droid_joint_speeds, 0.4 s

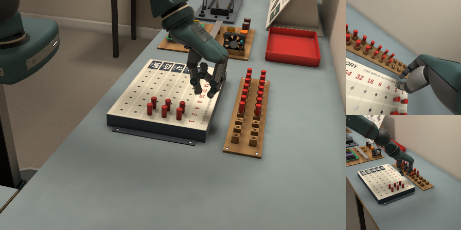R joints 22 22 105 17 0, 603 -207 80, 0 0 -100, 93 -38 0, 4, tips 15 33 124, 16 59 125, 7 45 64. Torso joints 485. Camera 631 -936 447, -11 86 -51, 99 15 4

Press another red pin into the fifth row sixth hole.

[-0.17, 0.39, -0.52, 0.13, 0.01, 0.94, 0.000, -0.004, 0.000, -0.002, 0.005, 0.000, -0.002, 0.002, 0.010, 0.000]
